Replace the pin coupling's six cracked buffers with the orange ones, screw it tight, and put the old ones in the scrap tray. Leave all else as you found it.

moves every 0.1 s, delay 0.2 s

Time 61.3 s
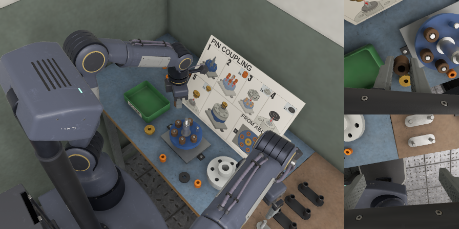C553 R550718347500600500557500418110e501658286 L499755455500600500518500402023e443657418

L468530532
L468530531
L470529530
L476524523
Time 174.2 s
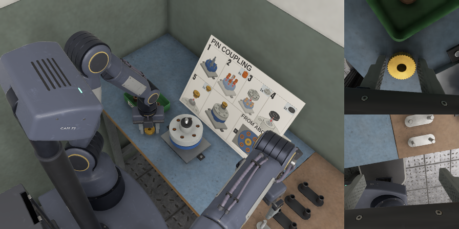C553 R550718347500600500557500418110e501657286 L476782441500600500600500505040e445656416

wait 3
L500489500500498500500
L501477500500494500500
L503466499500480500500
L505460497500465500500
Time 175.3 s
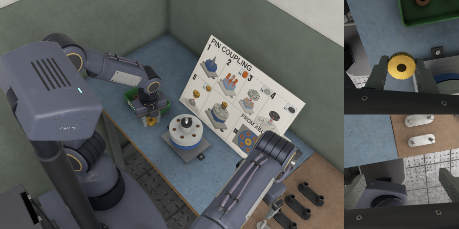C553 R550718347500600500557500418110e501657286 L479764440500600499588500548038e429654410

L531469490501452500500e525497470
L534473489500453500500e532499467
L535477489500454500500e537503466
L535479489500455500500
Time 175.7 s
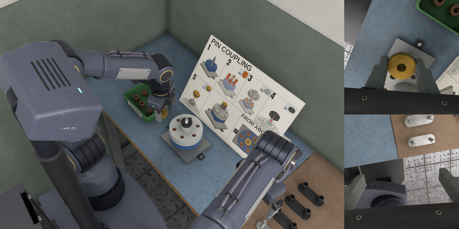C553 R550718347500600500557500418110e501657286 L492748436500600500527500596038e436652397

L531486490500462500500
L526494492500472500500e537512471
L516503495500484499500e530511476
L507508497500493499500e519508485
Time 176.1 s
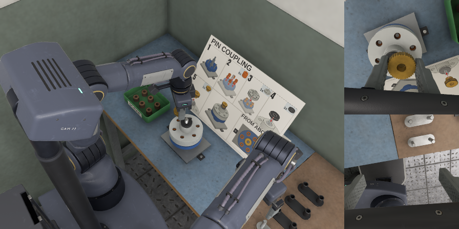C553 R550718347500600500557500418110e501657286 L507741432500600500467500594038e452656384

L501506499
hold
hold
hold
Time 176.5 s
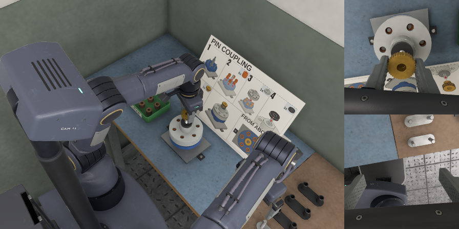C553 R550718347500600500557500418110e501657286 L510743431500600500457500591038e457658380

L498501501
L497502501e506503495
L498503501e508505492
L499503500e507505494
L499504500
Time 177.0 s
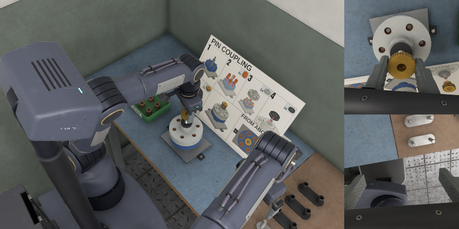C553 R550718347500600500557500418110e501657286 L510744431500600500458500591038e458659379

L499504500
L499504500
L498503500
L498503500
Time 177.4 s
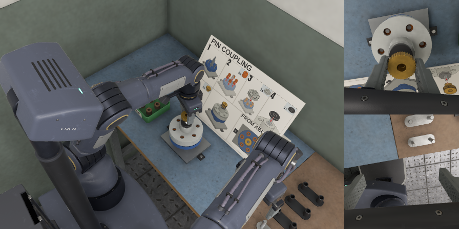C553 R550718347500600500557500418110e501658286 L510746431500600500458500591038e460660377

L499503500
L499502501
hold
hold
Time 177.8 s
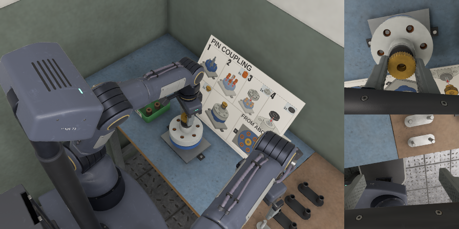C553 R550718347500600500557500418110e501658286 L510747431500600500458500591038e461660377

L498501501501517500500
L498501501501535500500
L498501501500547500500
L498501501500552500500
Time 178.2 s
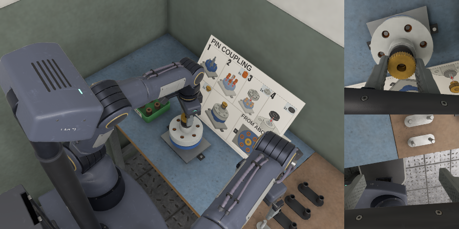C553 R550718347500600500557500418110e501658286 L510747431500600500482500598038e458659381

L498501501500556500500
L498501501500557500500
L498501501500557500500
L499501501500555500500
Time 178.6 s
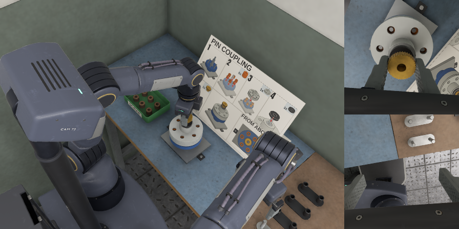C553 R550718347500600500557500418110e501658286 L510748431500600500548500588038e453656389

L499501502500556500500
L499501502500556500500
L499501502500557500500
L499501502500557500500
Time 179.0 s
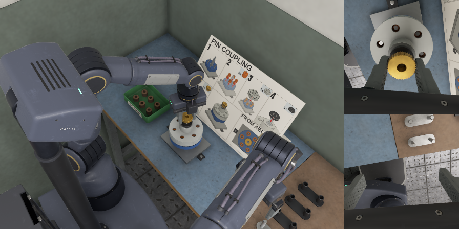C553 R550718347500600500557500418110e501658286 L510748431500600500597500525038e447654399

L499501502500555500500
L499501502500556500500e496501511
L499501502500556500500
L500501502500557500500
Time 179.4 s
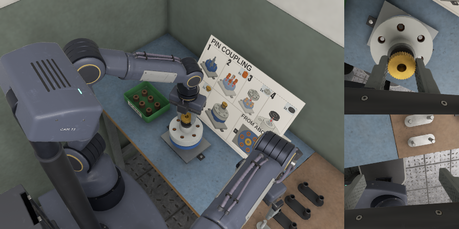C553 R550718347500600500557500418110e501658286 L510748431500600500584500446038e444655407

L500501501500557500500
L500501501500556500500
L500501501500556499500
L500501501500556499500
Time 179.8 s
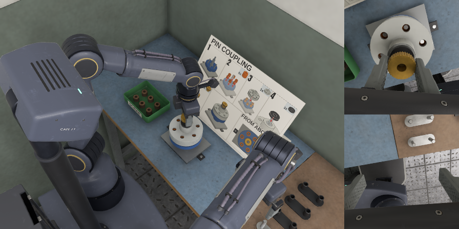C553 R550718347500600500557500418110e501658286 L510748431500600500516500401038e442655411

L500501501500556500500
L500501501500556500500
L500501501500557500500e500501505
L500501501500557500500
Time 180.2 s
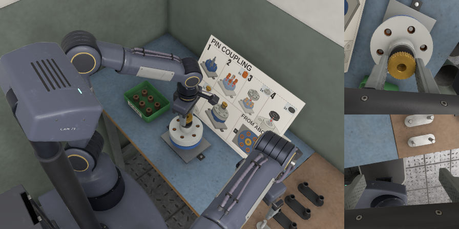C553 R550718347500600500557500418110e501658286 L510748431500600500439500420038e441656416

L500501500500555500500
L499501500500557500500
L499501500500556500500
L499501500500556500500
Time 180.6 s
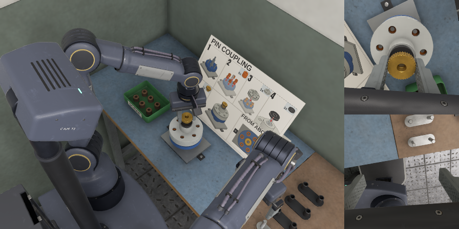C553 R550718347500600500557500418110e501658286 L510748431500600500400500502038e440657419

L499501500500556500500
L499501500500555500500
L499501500500551500500
L499501501500543500500
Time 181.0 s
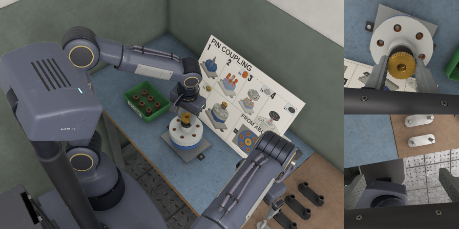C553 R550718347500600500557500418110e501658286 L510748431500600500425500566038e439657421

L499501501500526500500
hold
L499501501500502500500
hold
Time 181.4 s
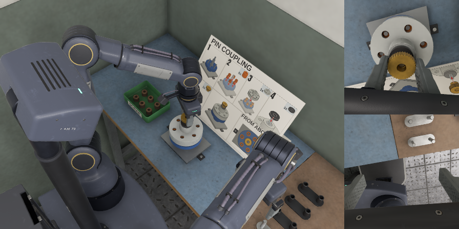C553 R550718347500600500557500418110e501658286 L510748431500600500467500594038e438658424

L499499500
hold
hold
hold
L499500500500500500510
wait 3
L499499499500499500500
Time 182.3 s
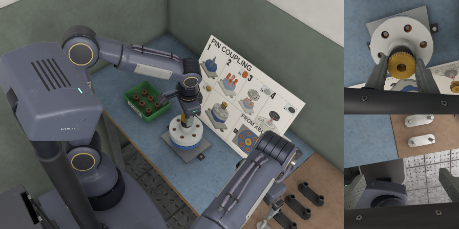C553 R550718347500600500557500418110e501658286 L510748431500600500467500594046e439658424

L498499500500486500500
L498500500500470500500
L499501500500456500500
L499501499500448500500
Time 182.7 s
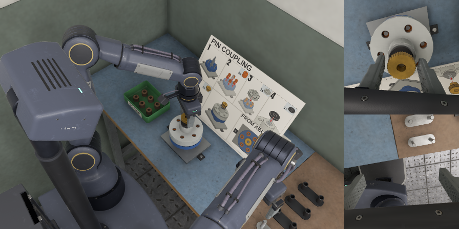C553 R550718347500600500557500418110e501658286 L510748431500600500460500592048e438658424

L499500500500445500500
L499499500500445500500
L500499500500445500500
L500499499500444500500
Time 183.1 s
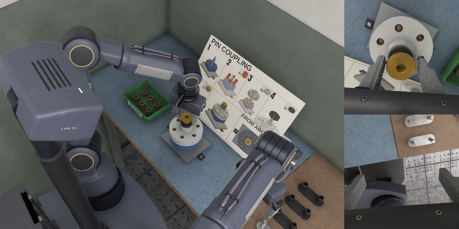C553 R550718347500600500557500418110e501658286 L510748431500600500409500542048e439657422

L499500500500445500500
L499500500500444500500e503497490
L499499499500445500500
L499499499500444500500
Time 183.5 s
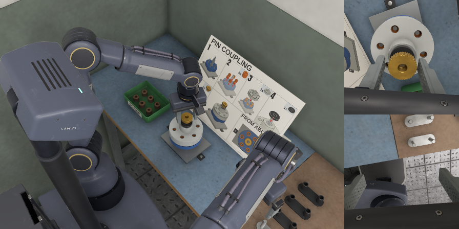C553 R550718347500600500557500418110e501658286 L510748431500600500411500454048e440656418

L499500500500445500500
L499500500500445501500
L499499500500445500500
L499499500500445500500
